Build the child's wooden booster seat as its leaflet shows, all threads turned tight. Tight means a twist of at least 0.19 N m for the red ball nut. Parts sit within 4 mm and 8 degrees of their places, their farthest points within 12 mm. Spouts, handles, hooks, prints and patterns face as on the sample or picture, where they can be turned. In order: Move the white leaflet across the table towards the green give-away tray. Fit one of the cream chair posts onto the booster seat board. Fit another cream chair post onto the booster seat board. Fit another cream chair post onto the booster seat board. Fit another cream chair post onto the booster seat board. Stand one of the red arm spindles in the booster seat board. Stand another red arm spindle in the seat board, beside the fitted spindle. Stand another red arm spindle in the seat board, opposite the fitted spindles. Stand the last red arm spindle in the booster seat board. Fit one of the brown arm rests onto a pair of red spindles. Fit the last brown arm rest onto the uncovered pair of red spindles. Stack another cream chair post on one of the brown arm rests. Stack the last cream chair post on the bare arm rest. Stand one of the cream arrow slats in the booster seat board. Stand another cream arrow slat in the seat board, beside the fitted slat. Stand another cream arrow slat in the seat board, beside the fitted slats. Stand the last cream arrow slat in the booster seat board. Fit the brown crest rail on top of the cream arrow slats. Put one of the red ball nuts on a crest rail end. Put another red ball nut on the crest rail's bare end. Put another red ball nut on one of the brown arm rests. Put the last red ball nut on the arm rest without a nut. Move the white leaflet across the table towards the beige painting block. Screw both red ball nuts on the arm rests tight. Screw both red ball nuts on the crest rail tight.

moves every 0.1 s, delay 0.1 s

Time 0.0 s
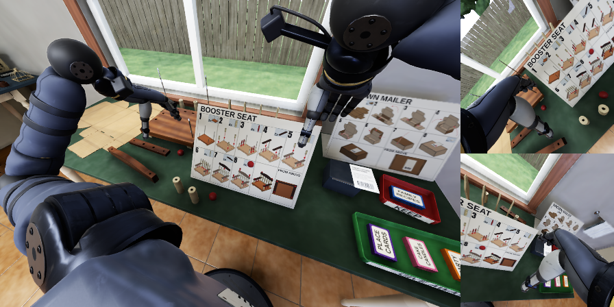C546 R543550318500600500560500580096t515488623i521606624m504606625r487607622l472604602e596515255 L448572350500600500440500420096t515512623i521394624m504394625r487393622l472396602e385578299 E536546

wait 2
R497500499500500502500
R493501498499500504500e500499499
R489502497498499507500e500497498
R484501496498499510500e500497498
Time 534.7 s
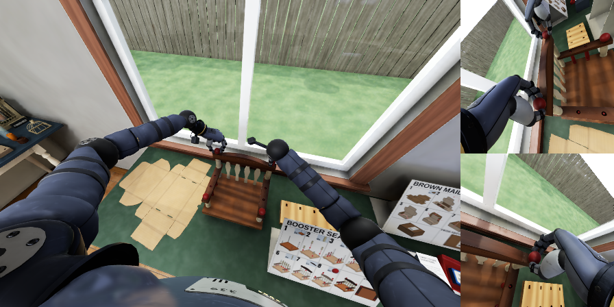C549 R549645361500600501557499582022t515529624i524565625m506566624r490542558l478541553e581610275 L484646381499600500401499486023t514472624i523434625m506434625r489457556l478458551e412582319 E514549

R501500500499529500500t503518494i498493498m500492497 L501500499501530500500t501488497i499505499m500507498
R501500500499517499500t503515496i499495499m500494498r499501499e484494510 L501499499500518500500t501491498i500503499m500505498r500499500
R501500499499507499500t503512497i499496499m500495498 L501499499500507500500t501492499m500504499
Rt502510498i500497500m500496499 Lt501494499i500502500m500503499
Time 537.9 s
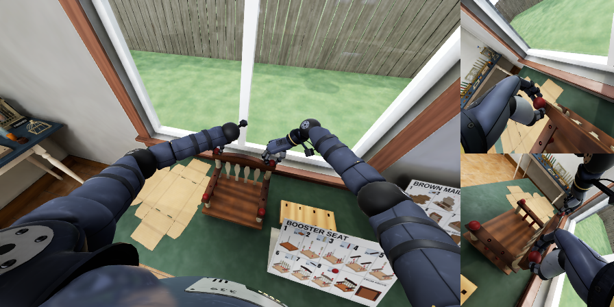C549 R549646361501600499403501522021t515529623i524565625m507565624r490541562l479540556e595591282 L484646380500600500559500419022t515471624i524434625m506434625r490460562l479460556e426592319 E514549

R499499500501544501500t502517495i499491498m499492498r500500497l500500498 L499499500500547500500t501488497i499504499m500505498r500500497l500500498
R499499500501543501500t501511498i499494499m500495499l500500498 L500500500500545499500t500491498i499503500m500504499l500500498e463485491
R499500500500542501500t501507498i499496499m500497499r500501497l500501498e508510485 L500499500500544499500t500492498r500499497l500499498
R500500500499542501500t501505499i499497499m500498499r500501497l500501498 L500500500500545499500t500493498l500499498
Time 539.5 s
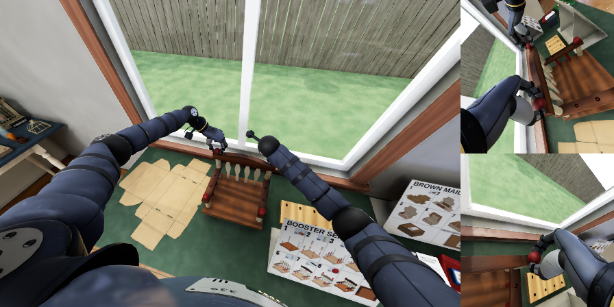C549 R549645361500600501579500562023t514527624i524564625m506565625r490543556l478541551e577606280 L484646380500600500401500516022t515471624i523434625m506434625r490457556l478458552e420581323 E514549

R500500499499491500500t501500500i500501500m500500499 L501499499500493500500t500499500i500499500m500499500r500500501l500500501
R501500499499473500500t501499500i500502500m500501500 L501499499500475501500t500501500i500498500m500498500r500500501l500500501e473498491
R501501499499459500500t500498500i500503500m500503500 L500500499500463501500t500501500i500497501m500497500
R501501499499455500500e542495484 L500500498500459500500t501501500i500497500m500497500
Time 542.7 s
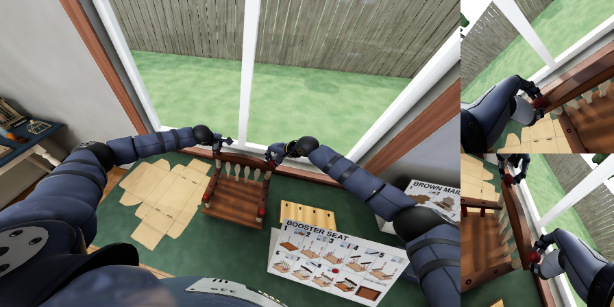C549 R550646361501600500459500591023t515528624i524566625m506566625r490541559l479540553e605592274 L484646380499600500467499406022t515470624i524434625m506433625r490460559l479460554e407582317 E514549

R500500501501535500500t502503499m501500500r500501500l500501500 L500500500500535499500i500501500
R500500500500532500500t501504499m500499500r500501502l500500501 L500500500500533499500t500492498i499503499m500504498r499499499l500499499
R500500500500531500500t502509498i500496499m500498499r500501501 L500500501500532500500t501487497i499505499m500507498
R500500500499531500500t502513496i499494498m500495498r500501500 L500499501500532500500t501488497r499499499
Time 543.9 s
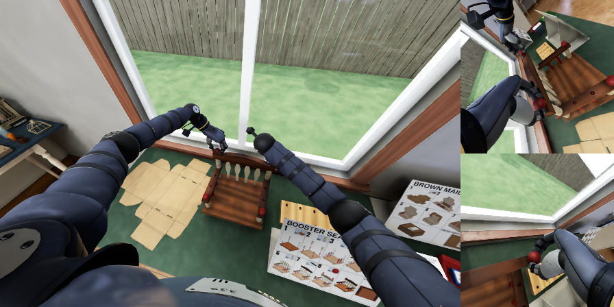C549 R549645361500600501586500551023t515528624i523566625m506566625r490543556l478542551e576603283 L484646380500600500405500530023t514472624i523435625m506434625r490457556l478459551e425581324 E514549

Lt499491498m500504499
Lt499492498i499502500m500503499
R501500500499496500500t501505499i499498500m500498500 L501499500500496501500t500495499i500501500m500502499
R501500500500486500500t500501500i500499500m500499500 L501499500500487501500t500499500i500501500m500500499
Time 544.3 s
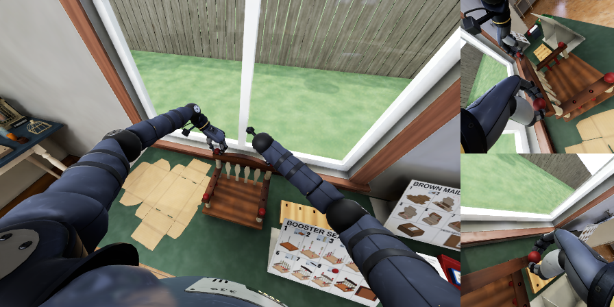C549 R549646361500600500587499549023t516528624i524566625m506566625r490543556l478542551e576603283 L484646380500600500405500532023t514472624i524435625m506434625r490457556l478459551e425580325 E514549

R501500500500474500500t499499500i500501500m500502500 L501500499500476500500t500501500i500499500m500499500
R501501500499461500500t499497500i500503500m500503500e538497487 L500500499500464500500t500502500i500497500m500497500
R501501499499455500500 L500500500500459500500
R501500499500459501500t500499500i500501500m500501500 L501500499500462499500
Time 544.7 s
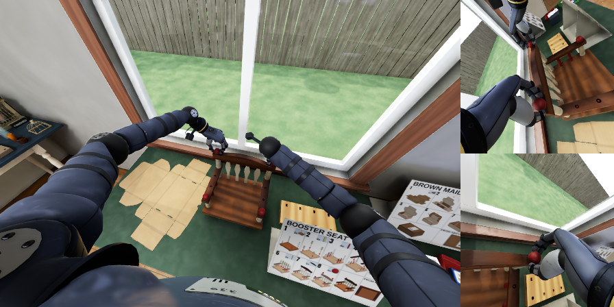C549 R549646362501600500563500578027t515525624i524567625m506568625r490543556l478542551e585603279 L484646381499600500400499498027t514474624i524433625m506432625r490457556l478459551e415580321 E514549

R500500499500463501500 L501499499500466499500t501501500r500501502l500501502
R500500499500465500500i500501500r500498504l500500503e525488491 L500500499500468500500r500500503
R501500500500466500500m500501500r500499503l501498505 L500500500499469500500r500501502
R501500501500466501500t500499500r500498507l500499503 L500500500499469500500i500499500r500500502l501501503
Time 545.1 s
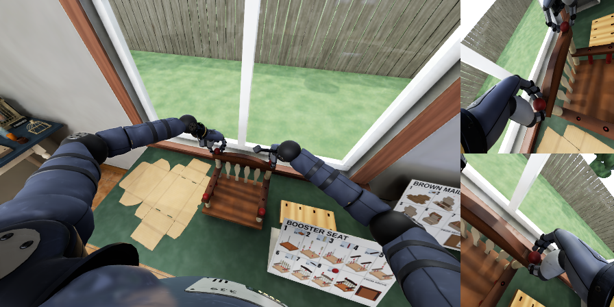C549 R549646361501600500509500600030t515524624i524568625m506569625r490542557l478542552e598599274 L484646380499600501415500447030t515475624i524431625m506430625r490458558l478459553e406576318 E514549

R501501500499466501500l501498505 L500501500500468500500t500501500r500500502l501501504
R501500500499464500500r500499505 L500500500500466500500r500500502
R500500500500462500500r500500502e507482507 L500499501500465500500r500500502l500500503
R501500500500462501500r500500502l500500502 L500500501501464500500r500500502
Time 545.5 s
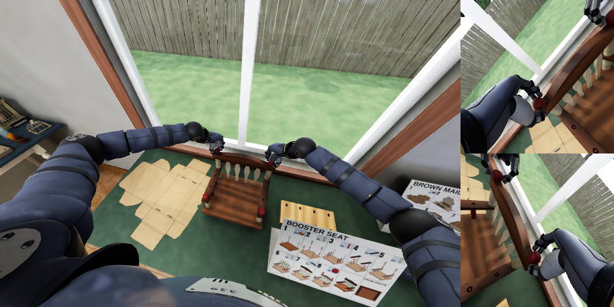C549 R549646361501600500457501590031t515524624i524570625m506570625r490540564l479539558e604593274 L484646380500600500450499414031t515476624i524431625m506430625r490458561l479461556e405578317 E514549

R502500500500462501500 L500500501501464500500r500500502
R500499500500461500500 L501500500500464500500r500500502l501500501
R499499500500458500500 L500500500499462500500r500500502
R499500500500454500500 L500501500500459500500l500500501
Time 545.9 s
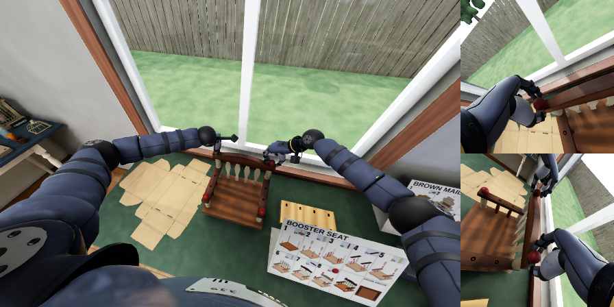C549 R549646361501600500411501545031t515523624i524570625m506570625r490540566l478539559e598588282 L484646380500600500509500400031t515476624i524430625m506430625r490458563l479461558e415585319 E514549

R499500500500459500500 L500501501500455501500r500501501e540510510
R499500500500468500500t500501500e466484526 L500501500499453501500i500501500r500502502
R501500500500480500500t500502500 L500500500499459501500t501496500i499502500m500502500
Rt501513497i499495499m500494498r500500499l501500499 L501500499499470500500t502482496i499509498m500508498r500500499l501500499
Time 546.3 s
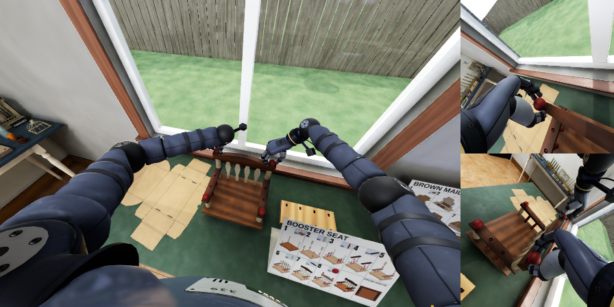C549 R549646361500600500400500495031t515523624i524570625m506570625r490540566l478539559e587584290 L484646380500600501563500422031t515476624i524431625m506430625r490459565l478461559e429589322 E514549

R501500499500504499500t500504500i500497500m500496500r500500501l501500500 L501500498500488500500t501494499i499503499m500502499r500499500l501500500
R500500499500514499500t501511497i499495499m500495499r500500499l500500499 L499499499500508501500t502481494i499509497m500508497r500499498l501500499
R499500500500526499500t503524492i499489497m499490497r500500497l500500498 L499499500500526500500t503476491i498513496m499511495r500500497l500500497
R500500499500538500500t505535485i498484494m499485493 L499499500500539500500t502474490i498514496m499512495e463490496
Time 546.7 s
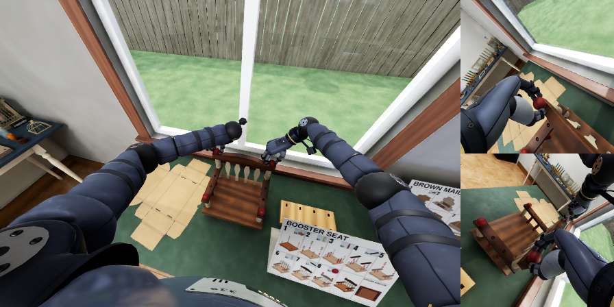C549 R549646361500600500400500498025t515528624i524567625m506567625r490540566l479539559e588584290 L484646380500600500577500436023t516471624i523433625m506433624r490459565l479460559e434590322 E514549

R500499499501543500500t504530487i498485495m499487494r500500497l501500497 L499499500500544500500t502474490r500500497
R499499500501541500500t503529489m500487495r500500497e530500478 L499498500500544500500i498514496m500512496r500500497l501499498
R499499500500539501500t502523492i498487497m500489496l501501498 L499498500500542500500t501478492i499512497m500510497l501499498
R499499500500538501500t502520494i499489498m500491497r500500497l500500498e514502487 L499499500500541499500t501481494i499510498m500509498r500500497l501499498
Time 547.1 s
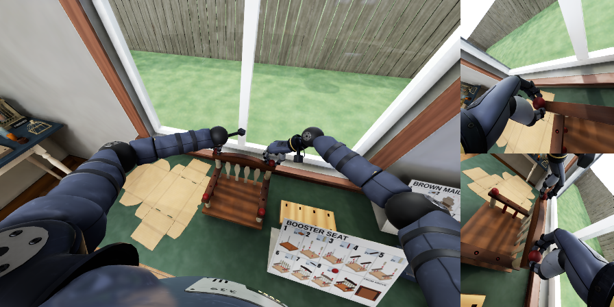C549 R550646361501600500420501560021t515530623i523567625m506566624r490540561l479539556e604587278 L484646380499600500518500402021t516470623i523434625m505434624r490459561l479460555e415585319 E514549

R499499500500537501500t501516495i499492498m500493497l500500498 L500499500500540499500t500485496i499508498m501507498l500500498
R499500500501538501500t501511497i499494498m501495498r500501497l500500498 L500499500500539499500t500489497i499506498m501505498r500499497l500500498e479484495
R499500500500538500500t500507498i499496499m501497499l500501498 L500499500500540500500t499494498i499504499m501503499l500500498e484479499
R499499501500537500500t501505499i499497500m501498500r500501498l500501498 L500499500500538500500t500496499i500503500m500502500l500499498
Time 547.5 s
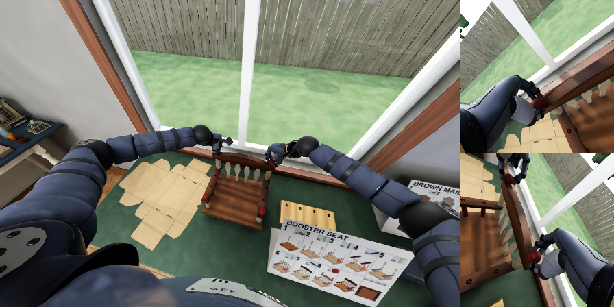C549 R550646361500600500465500594022t515529624i524567625m506566625r490540558l479540553e606590275 L484646380499600500459499409022t515471624i524434625m506433625r490459558l479459552e406578317 E514549

R499499501501533500500t501506498m500497499r499501498 L500499500500534499500t500495499r499499499
R500499501501530500500t502509498i499496499l500501499 L500499500500531499500t500491498i499505499m500504499
R500500500500529500500t502508498i500497499m500498499r499501499 L500500500500530500500i499504499r499498499
R500500500499530500500m500498499r500502499 L500500500500531500500i499505499m500505499
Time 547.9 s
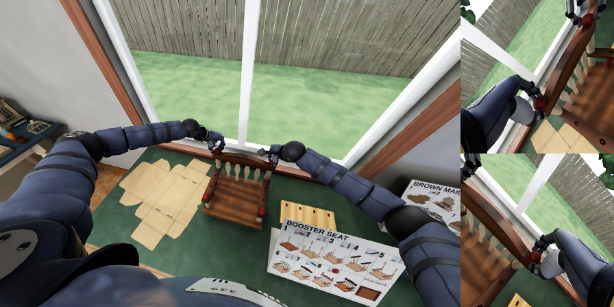C549 R549646361500600501508499600024t514528624i523566625m506566625r490541557l478541552e601594275 L484646380500600500423500436023t515472624i524434626m506433625r490458556l478459551e405575318 E514549

R500500501499530499500t502510498i500496499m500497499 L501499500500531500500t500493499i500504499m500504499
R500500501499532499500t502512497i499495498m500495498 L501499500500533500500t500494499m500503499r500500501l500500501e518516504
R501500500499538500500t502513497 L500500500500539500500t500495499i500502499m500502499
R501500500499541500500i499495499m500495498e464503517 L500500500500543499500t500496499m500501499r500501503l501501502
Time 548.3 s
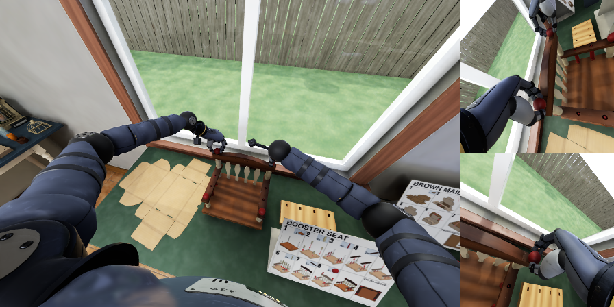C549 R549646361500600501557500582023t514528624i524566625m506566625r490543556l478541551e588599281 L484646381499600500401499485023t515473624i524435625m506434625r490457556l478458551e414580321 E514549

R501500500499534499500t503514496i499494499m500494498 L501500500500536499500i500501500r500501503l501501503
R501500500499521499500t502510498i499496499m500496499 L501499499500523500500t500498500m500501500r500501502l500500501
R501500500499502499500t501503500i500499500m500499500 L501499499501503501500t500499500i500501500r500500499l500499499
R501500500499482500500t500499500i500501500m500501500 L501500500501484501500t499500500i500499500m500499500
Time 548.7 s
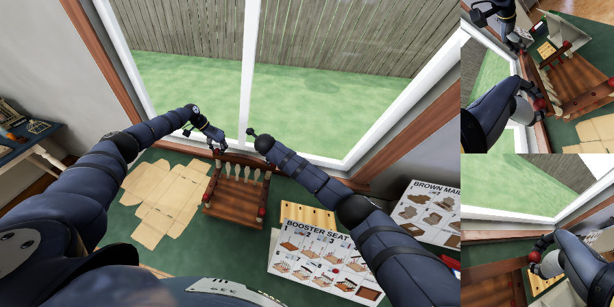C549 R549646361500600501585500553023t514528624i524566625m506566625r490543556l478541551e580600284 L484646380501600500404501528024t515474624i524435625m506434625r490458559l478459554e424581324 E514549

R501500499499465500500t500498500i500503500m500503500 L500500500500468501500t500501500i500497500m500497500l500500499
R501501499499456500500e540492484 L500500499500459500500t500502500i500496500m500496500r500499499
R501501499499457500500i500501500 L500499499500460499500
R501500499500461500500 L500500499500464499500m500499500r500500501l500500501
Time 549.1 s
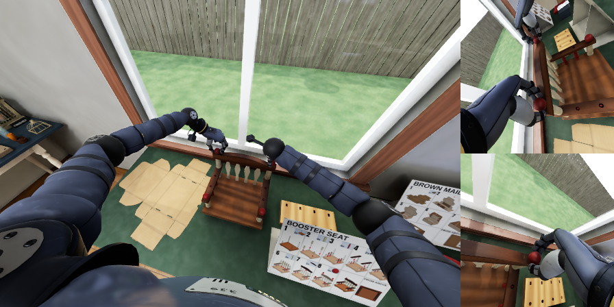C549 R549646362500600500553500585028t514525624i523568625m506568625r490543556l478541551e591598280 L484646381499600500401499487029t514475625i524432625m506431625r490458558l478459552e413581320 E514549

R501501499500463500500 L500501499500467500500t501500500r500502504
R501501500499464500500t500499500i500501500r500499502l500499503 L500500500500468500500r500501504l501502503
R501500500499465500500m500501500r500498506e519484496 L500500500500468500500r500499504l501501503
R501500499499465500500l500499503e517478501 L500500500500467500500r500499503
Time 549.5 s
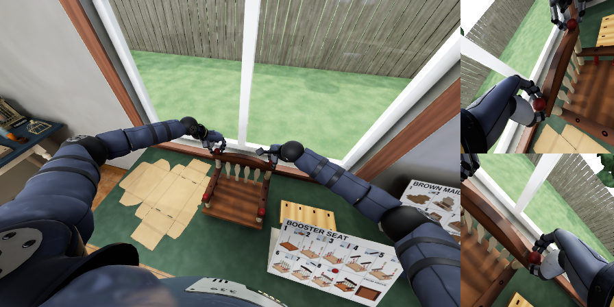C549 R549646361501600500492500600029t514525624i524568625m506569625r490542557l478541553e604592275 L484646380500600500424500435031t515476625i524431625m506430625r490459561l478460554e405577317 E514549

R501500499499465500500r500499504l500500503 L500500500500467500500r500500502l500500502
R501501500499465501500t501500500i500501500r500499504l500500503 L500499501500467500500r500500502
R501501501500464501500l500500502 L500500501500466500500r500501501l500500502
R501500501500464500500r500499503l500500502 L500500501500466500500r500501501
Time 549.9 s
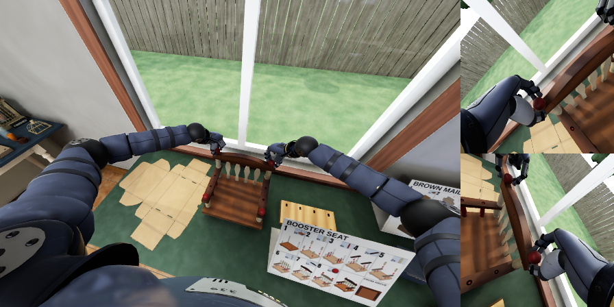C549 R549646361501600499447501585030t514524624i524569625m506570625r490541562l478540556e607586276 L484646380500600500459500409031t515476625i524431625m506430625r490458563l478460556e406581317 E514549

R501499501500464500500r500500502 L501500500500467500500r500501501l500500502
R500500500500462500500l501499503 L500500500500466500500r500501501
R499500500500458500500 L500500500500461500500r500501501l501500501
R499499500500456500500l501499501 L500500500500457500500r500501501l501501501
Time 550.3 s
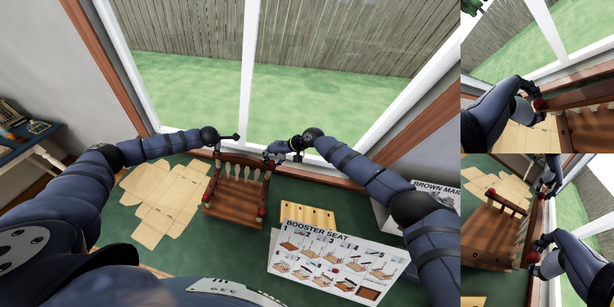C549 R550646361501600500410501545031t515524624i524570625m506570625r490540566l478540558e601586281 L484646380500600500509500400031t515476625i524431625m506430625r490459565l478460559e414586318 E514549

R499499500500463501500 L500501500499455501500e542510509
R500500500500474500500t500503500i500496500m500496500 L500501501499455501500t500496500i500503500m500504500
R501500500500486499500t500506499i500498500m500498500 L501500500500464501500t501488498i499505499m500505499r500500499l500500499
R501500499500498499500t502520494i499492498m499492497r500500498l500500498 L501501498500478501500t500497500i500503500m500503500r500499500l501500500
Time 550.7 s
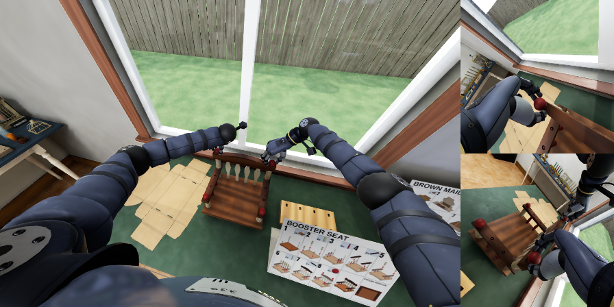C549 R549646361500600500400500492030t515524624i524569625m506569625r490540566l479539559e586583291 L484646381500600500569500428030t515476625i524431625m506431625r490460566l479461560e431591321 E514549

R500499499500510500500t503533487i498486495m499486494r500500497 L500500499500498500500t501488497i499505499m500504499r500499499l500500499
R499500499500520500500t503529489i498486496m499487495l501500497 L499499499500517500500t501500500i500501500m500501500r500500501l500500501
R499499500500532499500t504529489i498485496m500486495r500500497e536506478 L499500499500533500500t500501500e468492498
R499499500500540499500r500500497l501501498 L499500500500543500500t500501500i500501500
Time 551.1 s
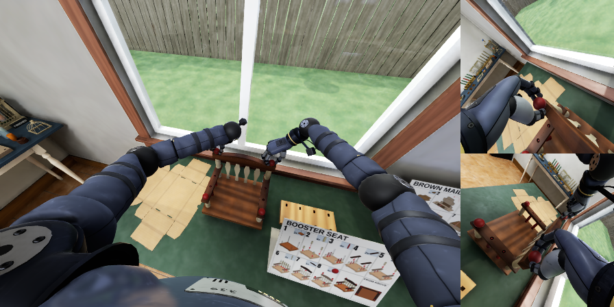C549 R549646361501600500401501510021t515530623i523566625m505566624r490540563l479539557e594585286 L484646380500600501569501428024t516472624i524433625m506433625r490460566l479461559e429591321 E514549

R499499499501541501500t502526490i498486496m500488496l500500498 L500499500500544500500
R500500499501540501500t501520493i499491497m500492497r500500497l500500498 L500500499500541500500
R499500500500538501500t500514496i499494498m500495498l500500498 L500500499500540499500t499498500i499502500m500502500e467486492
R499500500500537501500t500509498i500496499m500497499r500501497l500501498 L500500499499539499500
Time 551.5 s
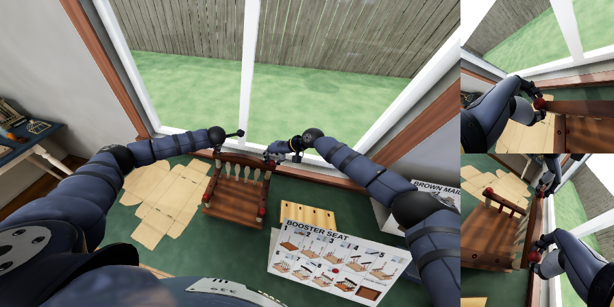C549 R550646361501600500420501560022t515530624i523566625m506566624r490540560l479540555e604585279 L484646381499600501519501402026t515474625i524433626m506433625r490460566l479461560e417588319 E514549

R499500500500537500500t500506499i500498500m500498500l500501498e505505492 L500500500499538500500
R499500500500538500500t500506499r500501498l500501498 L500500500500540500500t499498499
R500500500500539500500t501507498i499497499m500498499r500501498 L500500499500541499500m501503499e486480500
R500500501501537500500l500501499 L500500499500537499500t500498499i500502499
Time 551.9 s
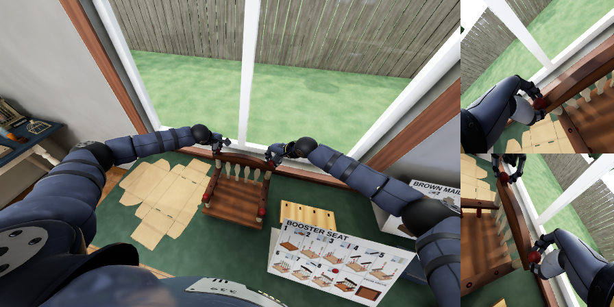C549 R549646361500600500471501596024t514528624i524567625m506567625r490541557l478541552e606588276 L484646380499600500452500412025t515473625i523433626m506433626r490460566l479461560e405579317 E514549

R500500501501534500500t502508499i499495499m500496499r499501499 L499500500500533499500i500503499
R501500500500532500500t502512498i499494499m500495499r499502500 L499499500499532500500
R501500500499531500500t503519495i499491498m500492498 L499499501500532500500
R501500500499531500500t502517495i499492498r500501500e478507512 L500499501500532500500t500497500m499504499
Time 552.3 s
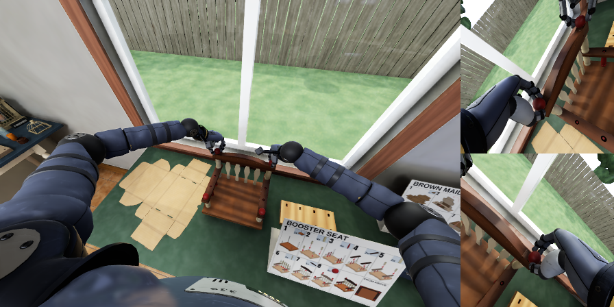C549 R549646361500600501521500598023t515528624i523566625m506566625r490542556l478542551e599594278 L484646380499600500415499447025t515473624i524434625m507433626r490460566l479461560e406577318 E514549

R501500501500532499500t502512497i499495499m500495499 L500499500500533500500i500502499
R500500501500536499500t501509498i499496499m500497499 L500499500500538500500
R501500500499540500500t501506498i500498499m500499499 L500500500500542500500m500503498
R501501500499535500500t501505499r500499501l501500501e467502515 L501500500500537500500t500496499
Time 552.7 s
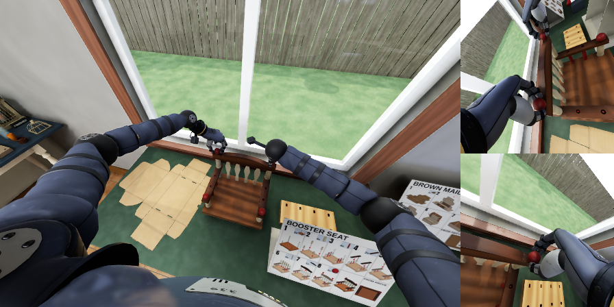C549 R549646362500600501567500575023t515528625i523566625m506566625r490543556l478542551e586597284 L484646380499600500400499498025t515473625i524434625m506433626r490460566l479461560e417580322 E514549

R501500500500527499500t501504499i500499499r500499502l501499502 L501499500500528500500
R500500500500515499500t501505499i499498500r500499503l501499503 L501499500500516500500i500502500m500503499
R500500499499505500500t502510498i499497500m500497499l500499502
R501500499t502514497i499495500m500495499r500500499l500500499 L501499500501501500500t499495499
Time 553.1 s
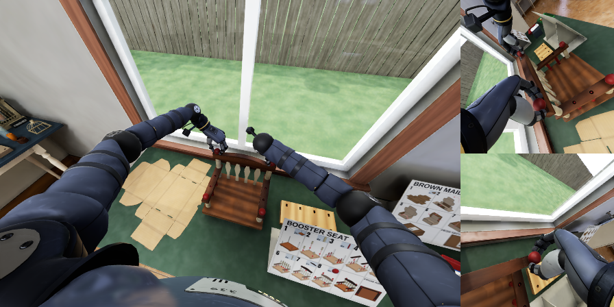C549 R549646361500600500587499549024t514527624i524566625m506566625r490542559l479541553e579597286 L484646380500600500405500532025t516474625i524435625m506434625r490460566l479461560e426580325 E514549

Rt502513497i499495499r500501498 Li500501500
Rt501510498m500496499r500500498 L500499500500499500500t498497499i500498500m500500499
R501501500500492500500t500504499i500498499m500499499r500500501l500500501 L500500500500492500500t498498499i500496500m500498499
R501501500500482500500t500499500i500501500m500501500 L500500500500483500500t498499499i499495500m500497499
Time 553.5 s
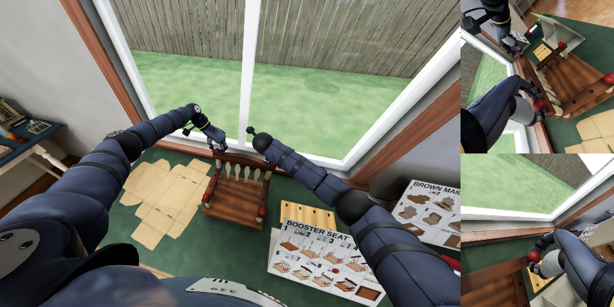C549 R549646361500600500587500550023t515528625i523566625m506566625r490542557l478541552e580597286 L484646380500600500405500531026t516474625i524434625m506434625r490460566l479461560e424581324 E514549

R501500500500469500500t500498500i500503500m500503500 L500499500500471500500m500497500e469497490
R501500500500457500500t500497500i500504500m500504500 L501500500500461500500t499500499i500499500
R501500499500455500500i500502500e539491484 L501500498500460500500m500499501
R501500498500460501500i500501500m500501500 L501500498500465500500t501502500
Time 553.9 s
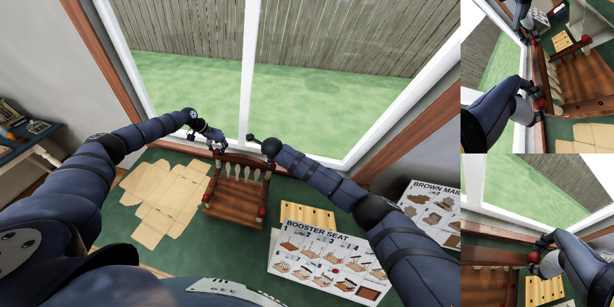C549 R550646362501600500551500586030t515524625i523569625m506569625r490542559l478541553e595595280 L484646381499600500401499484029t514474624i524430625m506431624r490460566l479461560e410579319 E514549

R500500499500464501500r500500502l500500501 L501499499500467499500
R499499501500465501500r500499504l500500502 L500500500500468500500t501502501
R499499501500466500500r500499505e519485494 L500500500499469500500t501501501
R500500500500466500500r500499504l500500502 L500500500499469499500
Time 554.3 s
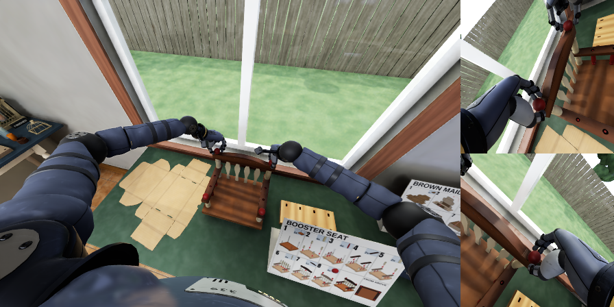C549 R549646361500600500504500600031t515524625i523569625m506569625r490542561l478541554e602592276 L484646380499600501418500443031t514476624i524430625m506430625r490460566l479461560e405575318 E514549

R500500500500466501500m500501500r500499503e513480501 L500500500500468500500
R501500499500465501500l500500502 L500500500500468500500
R501499500500465500500 L500499501501468500500
R501499501499466500500r500500501 L500500501500467500500
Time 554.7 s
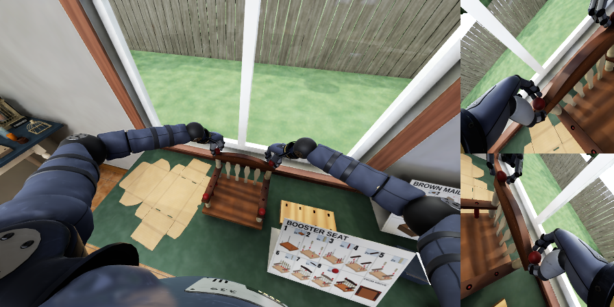C549 R549646361501600500454500589031t515524625i523569625m506570625r490540565l478541556e608584277 L484646380500600500453500412031t515476625i524430625m506430625r490460566l479461560e406578317 E514549

R500499501499465500500l501498502 L500500501500467500500
R499500500500465501500 L500501500500468500500
R499500500500462501500l501499502 L500500500500465500500
R500500500500456500500 L500501500500461501500
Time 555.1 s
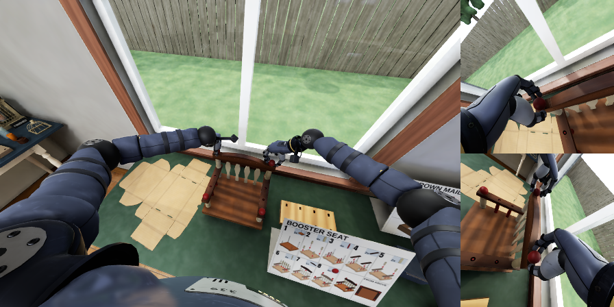C549 R550646361501600499412501548031t515524625i523570625m506570625r490540566l479539559e601584282 L484646380500600500507500400031t515476625i524430625m506430625r490460566l479461560e415585319 E514549

R499499500500457500500 L501500501500457501500
R499499500500466500500 L500501500499454500500e543510509
R500500500500478500500t500504499i500496500m500496500 L500501500499457500500t500497500i500501500m500501500
R501500499500490500500t500504499 L501500499500467501500t501484496i499507499m500507498r500500498l500500498
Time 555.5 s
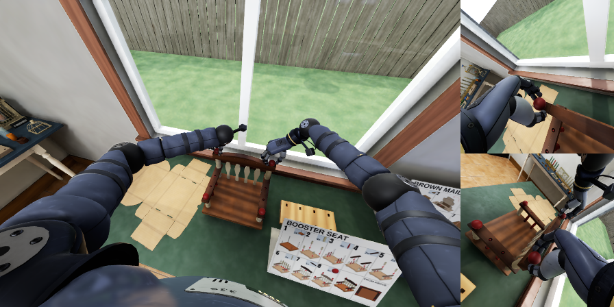C549 R549646361500600500400500493031t515524625i523569625m506570625r490540566l479539560e585582292 L484646380501600500567500425031t515476625i524430625m506430625r490460566l479461560e432590322 E514549

R501499499501502500500t500504499i500499500m500499500 L501500498500484501500t500496499i500501500m500501500r500500499l501500500
R500500499501512499500t501516496i499495498m500496498r500500498l500500498 L500499499500504500500t501483495i499507498m499507497r500500498l500500498
R500500500500523499500t502524493i499490497m500492497r500500497 L499499500500522500500t503476492i499511497m499511496r500500497l501500497
R500500500500535500500t502518495i499491497m500492497l501500497e538504477 L499499500500537500500t503474490i498513496m499513495e465490497
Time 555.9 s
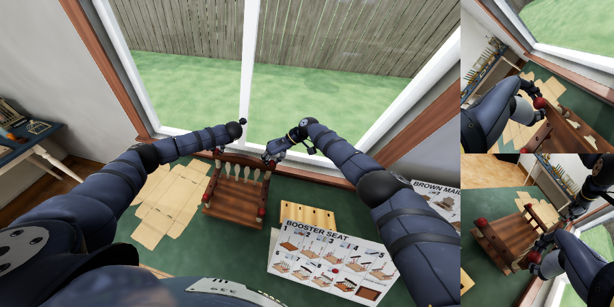C549 R549646361500600500400500497025t515528624i523567625m506568625r490540566l479539559e588583291 L484646380500600500578500438024t515471624i524432625m506432625r490460565l479461559e434590322 E514549

R499500500500541500500t502519494i499489497m500491497r500500497 L499499500500544500500r500500497
R499500500500540500500t502518494i498490497m500492497r500500497l501501497 L499499500500543500500t502476492m500512496r500500497l501499498
R499500500501538501500t502519494r500500497 L499498501500540500500t501479493i499511497m501510497l500499498
R499500500501537501500t502520493i498490497r500500497l500500498 L500498501500538499500t501482494i499509498m501509497r500500497l500500498e470486493
